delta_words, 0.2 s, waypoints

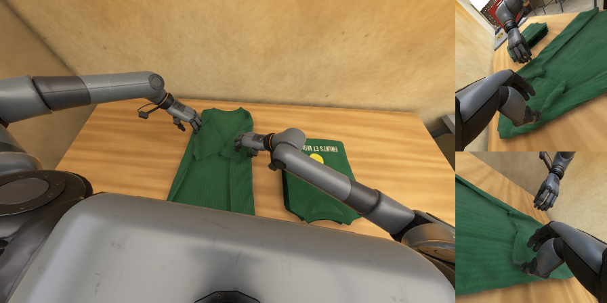R 70 576 306, -18 98 8, -83 -19 52, 36, tips 17 21 124, 26 73 124, 6 73 125, -15 73 121. L -167 537 394, 0 100 0, -99 0 15, 35, tips 17 -21 124, 26 -73 125, 6 -73 125, -15 -73 121. Base. Head 9 62. Camera 644, 0 88 47, 100 0 0

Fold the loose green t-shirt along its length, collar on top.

R right 10 down 9 near 2 tipaway 3 ccw 5 tipleft 6 close 1t501499501i500500500m500500499r500500500 L right 0 open 1t500500500i500500500m500499499r500500500 B500500500 E500498
